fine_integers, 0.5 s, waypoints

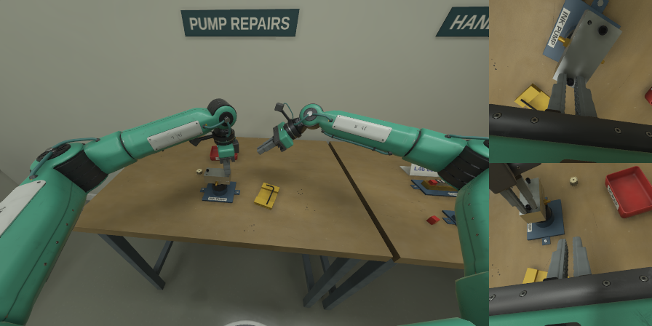R 654 -121 982, 14 74 -65, 98 -19 0, 8. L 597 12 942, 0 -1 -100, 99 12 0, 12. Camera 142 -9 1328, 78 -7 -62, -9 -100 0
65434,-12099,98185,-18967,-15642,-8676,811,59719,1162,94186,20777,23537,-93,1228

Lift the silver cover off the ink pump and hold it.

65430,-12090,98189,-18954,-15687,-8759,4811,59654,1212,95490,20970,23329,-206,1744
